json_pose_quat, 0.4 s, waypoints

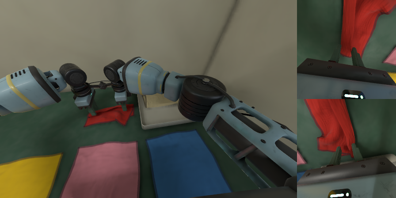R 583 89 37, 0 1 -100, 100 8 0, 33. L 568 243 37, 0 0 -100, -100 -9 0, 33. Base. Head -5 45. Camera 216 -7 446, 70 -6 -71, -9 -100 0
{"right": {"position": [0.583, 0.089, 0.037], "rotation": [0.004, -0.678, -0.735, -0.003], "gripper": 0.033}, "left": {"position": [0.568, 0.243, 0.037], "rotation": [0.000, 0.738, -0.675, -0.002], "gripper": 0.033}, "base": [0.000, 0.000, 0.000], "head": [-0.089, 0.785]}

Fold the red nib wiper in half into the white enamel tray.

{"right": {"position": [0.579, 0.089, 0.072], "rotation": [0.004, -0.678, -0.735, -0.002]}, "left": {"position": [0.565, 0.243, 0.072]}}
